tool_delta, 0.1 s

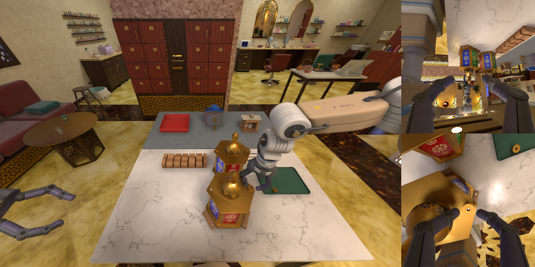R 203 489 281, -5 100 0, 93 4 -37, 29, tips 0 -23 146, 0 23 146. L -366 380 149, 79 57 22, -26 0 97, 49, tips 0 33 146, 0 -32 147. Base. Camera 700, 0 63 78, 100 0 0

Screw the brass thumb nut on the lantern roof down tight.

R500500501501500448501t500500500i500500500 L500500500500500500501t500500500i500499500 B500500500
